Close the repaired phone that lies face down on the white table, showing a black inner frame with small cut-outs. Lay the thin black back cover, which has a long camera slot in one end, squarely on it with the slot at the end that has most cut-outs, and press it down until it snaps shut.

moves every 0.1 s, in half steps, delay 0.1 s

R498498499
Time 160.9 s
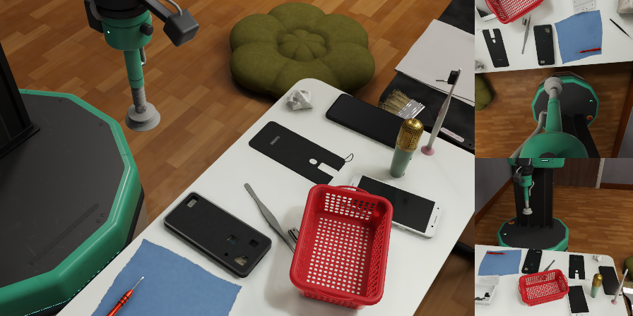C549 R470629377499600500441500419040e432493395

R508502507
R522508514
R542516527
R560522540501500498500
R573526549
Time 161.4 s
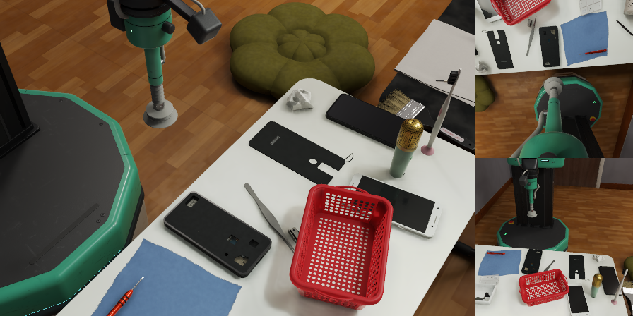C549 R477631381499600500441500419040e436495396

R579528552
R580528553
R579530552
R578534549
R577538551
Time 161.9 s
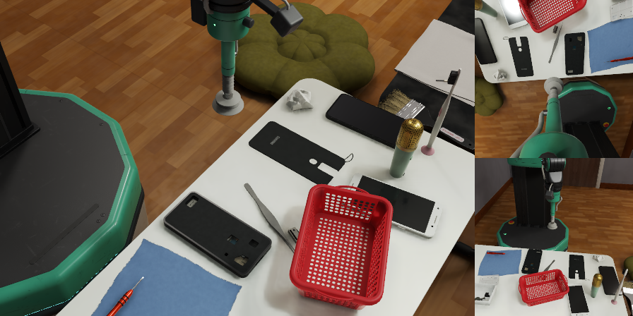C549 R501641397499600500441499419040e453509405

R573546549
R571552545
R566560543
R559568539
R546576532
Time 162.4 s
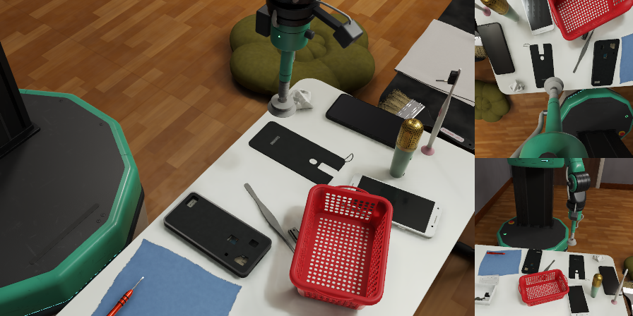C549 R520657409499600500441499419040e465531411

R533582523
R520572513
R509554505
R502530501
R500510500
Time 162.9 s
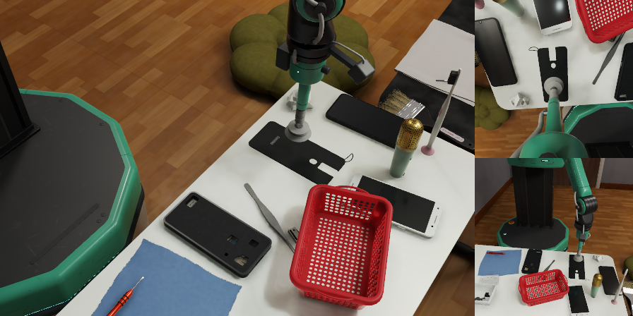C549 R525674413499600500441500419040e468549413

hold
hold
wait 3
R496496498
hold
hold
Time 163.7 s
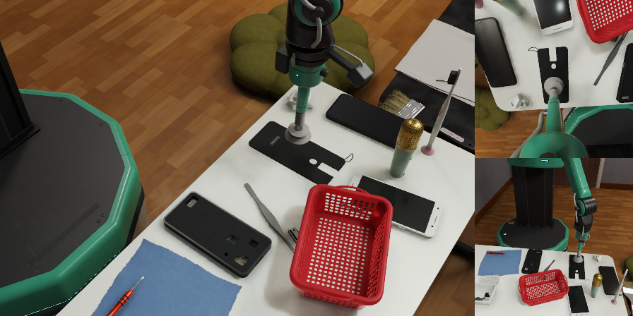C549 R525674413500600500441500419040e468550413

R498500499
R498514499
R496528498500500500460
R495538497
R496538498
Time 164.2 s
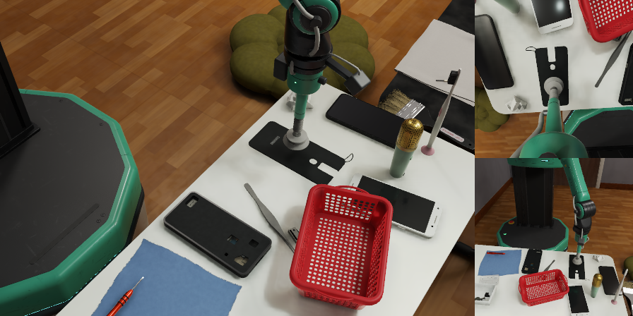C549 R525679412500600500441500419040e468553413

R496534498
R500524500
R500512500
hold
hold
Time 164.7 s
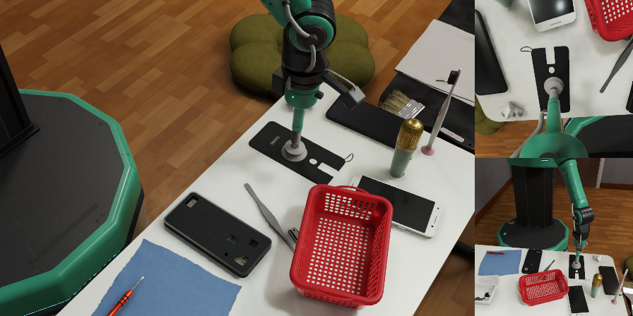C549 R525685412500600500441500419000e468561413

R498488499
R498468499
R498436495
R490422485
R473432462
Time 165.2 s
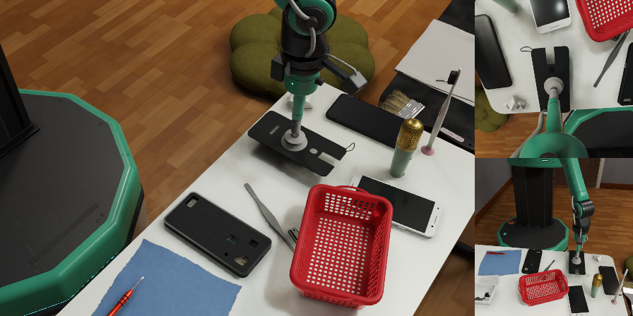C549 R524675411501600500441501419000e468552413

R451458439
R443480425
R441494420
R440500417
R440502417
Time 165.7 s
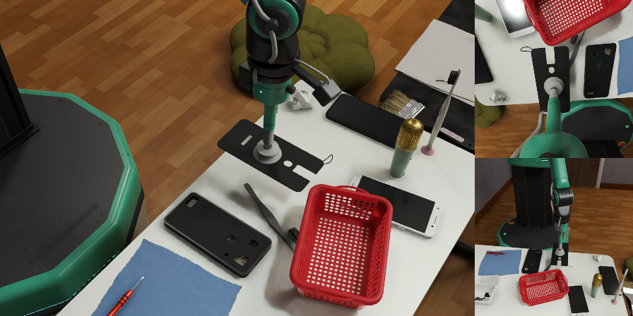C549 R510667394500600501441501419000e464535403

R438502418
R438504421
R444516426
R454530438
R471538461
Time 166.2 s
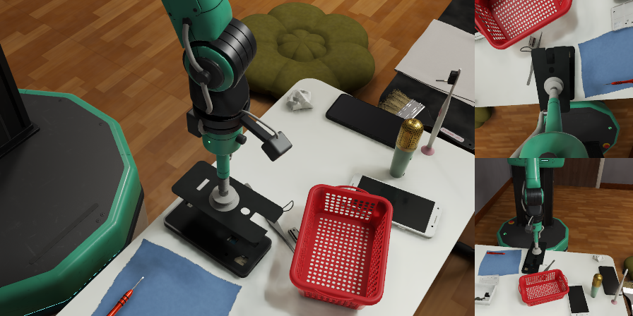C549 R494669373500600501441501419000e458531388

R489538483
R498524495
R501508498498500499500
hold
hold
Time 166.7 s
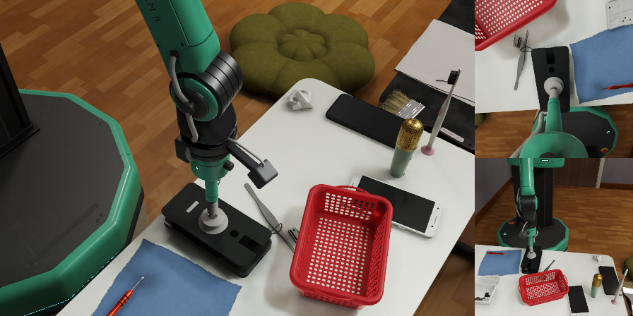C549 R491675369500600500441500419000e457537385

hold
hold
R503502499
R503504499
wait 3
R500510500
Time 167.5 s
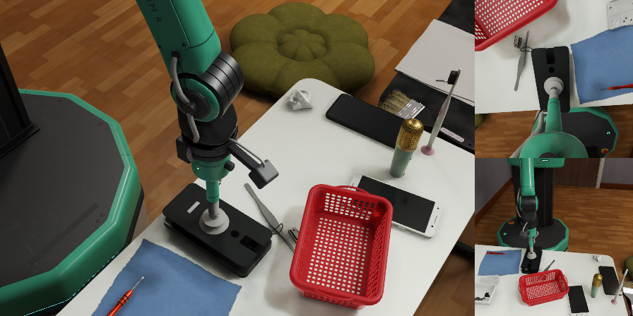C549 R492676369500600500441500419000e457537385

R500520500
R500522500
R500522500
R503518499
R500516500
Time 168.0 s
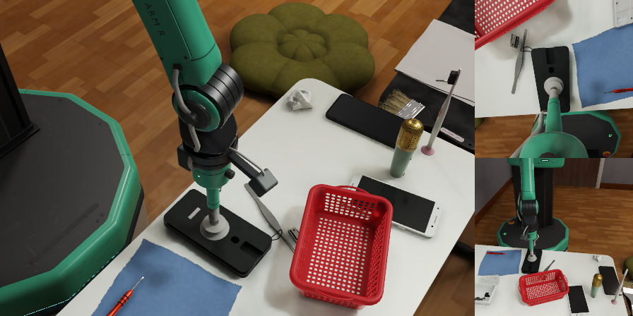C549 R492681370500600500441500419000e458541385

R501514498
R501518498
R501522498
R501528498
R501530498
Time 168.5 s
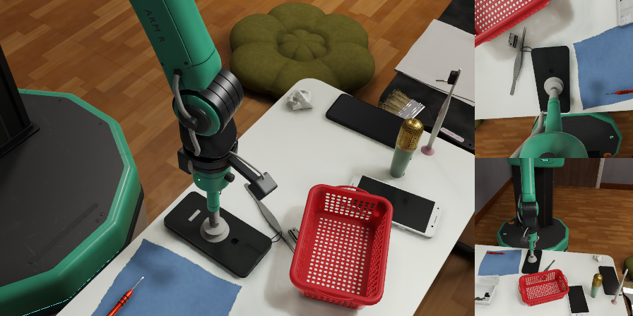C549 R492682370500600500441500419000e459544385

R501530498
hold
hold
R499518497
R499506497
